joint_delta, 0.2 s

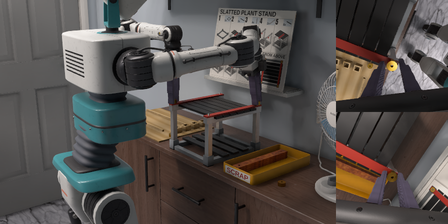R joints 96 16 -91 63 -92 87 110, 614 -104 212, 16 0 -99, 88 45 15, 26. L joints 101 34 -91 118 -80 90 -152, 363 102 208, 0 0 -100, -83 -56 0, 34. Torso joints 388. Base. Camera -528 -1361 642, 49 83 -27, 86 -51 -2

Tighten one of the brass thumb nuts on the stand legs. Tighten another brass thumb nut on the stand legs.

R499504501506500496363515 L504500496500502496649506 B500500500
